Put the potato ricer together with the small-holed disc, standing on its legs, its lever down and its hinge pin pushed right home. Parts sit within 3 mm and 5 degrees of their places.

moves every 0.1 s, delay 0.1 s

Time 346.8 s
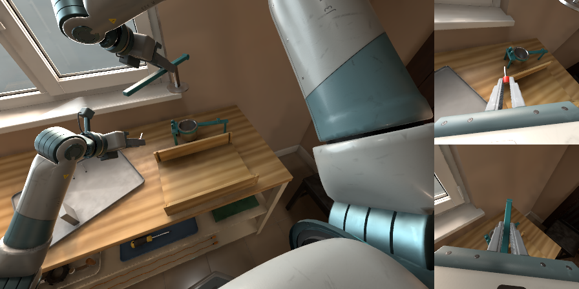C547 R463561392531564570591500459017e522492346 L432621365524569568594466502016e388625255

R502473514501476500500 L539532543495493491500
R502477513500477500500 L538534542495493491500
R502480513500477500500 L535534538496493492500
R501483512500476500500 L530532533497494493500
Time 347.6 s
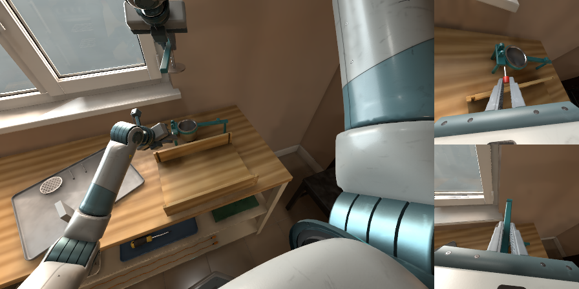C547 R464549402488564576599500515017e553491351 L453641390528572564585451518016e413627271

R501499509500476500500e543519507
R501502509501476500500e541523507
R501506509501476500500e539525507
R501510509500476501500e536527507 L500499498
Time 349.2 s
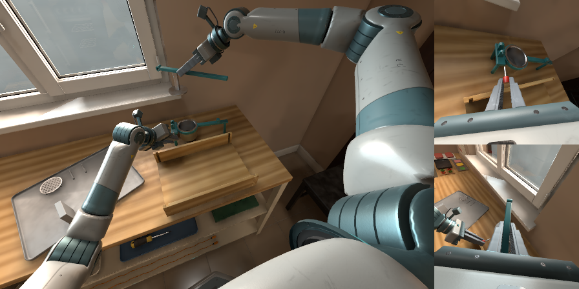C547 R467579415426564520527501596017e591531360 L453642390528571564585451518016e414628271

R505551506501476500500
R505554505501476501500e476545512
R505552505501478501500
R505547504502480501500
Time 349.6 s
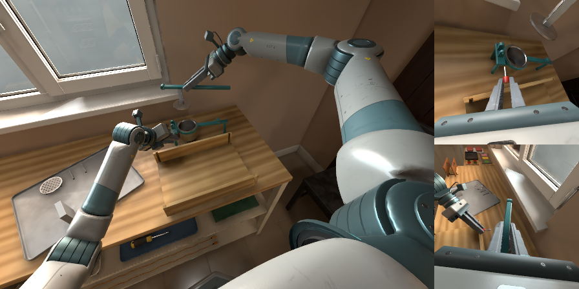C547 R468597418423564498498501600017e587547364 L453642390528571564585451518016e414628271

R504537503502485500500
R503527501501489500500
R502514500
R501505499500497500500
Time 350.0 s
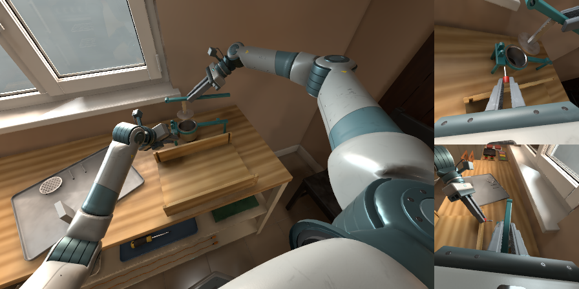C547 R470610420424564485481500598017e579557366 L453642390528571564585451518016e414628271

hold
R500498498
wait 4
R498497498 L498498498
hold
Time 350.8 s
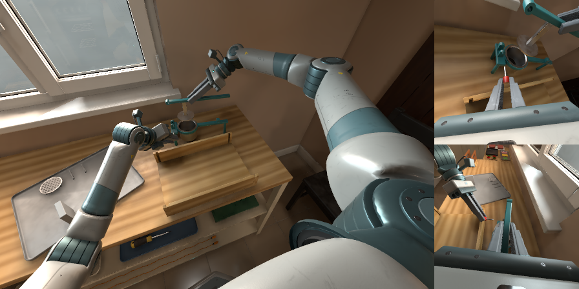C547 R470611420425564484479500598017e577558366 L453642390528571564585450518016e414628271

hold
hold
R500498498
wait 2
R500510498500499500500 L499499504
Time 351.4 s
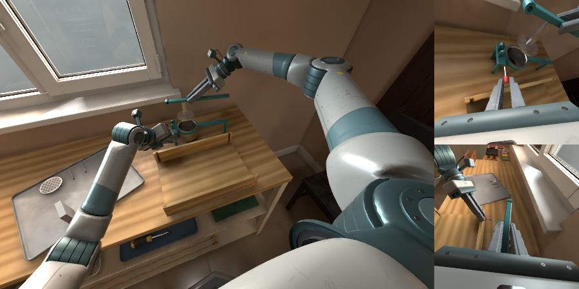C547 R470611420425564484479500598017e577558366 L453642390528571564585450518016e414628271

R500522498 L498499510
R500532498 L498498515
R500534499501500500500 L497498516
R500529498 L497498514
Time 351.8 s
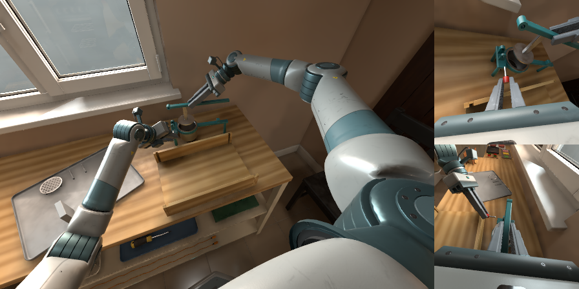C547 R470619420425564483478500598017e576562366 L453642394528571564585450518016e414626273

R500523498 L497498511
R500523498 L498498506
R500526498
R500527498
